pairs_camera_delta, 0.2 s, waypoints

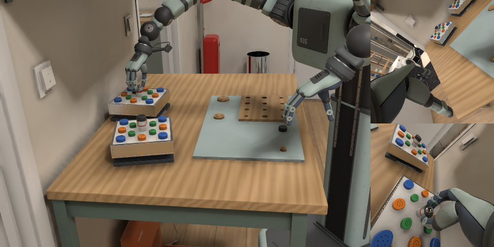R -166 -134 1453, 6 91 41, -62 36 -70, 29, tips 11 18 103, 20 60 105, 5 60 105, -8 34 52. L 285 -13 933, 5 91 40, 100 -3 -6, 81, tips 13 10 103, 18 -89 104, 3 -89 105, -11 -90 102. Base. Camera 563, -5 -91 -40

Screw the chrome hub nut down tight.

R: position x=-2 y=+0 z=+0 rotation rx=-1.6 ry=-21.6 rz=-9.2 grip=-18 thumb thumb_x=+1 thumb_y=+3 thumb_z=+1 index index_x=+0 index_y=-5 index_z=+0 middle middle_x=+0 middle_y=-4 middle_z=+0 ring ring_x=+0 ring_y=+0 ring_z=+4 | L: position x=-1 y=+1 z=+0 rotation rx=+0.1 ry=+0.0 rz=+0.0 | base forward=+0 left=+0 turn_left=+0.0
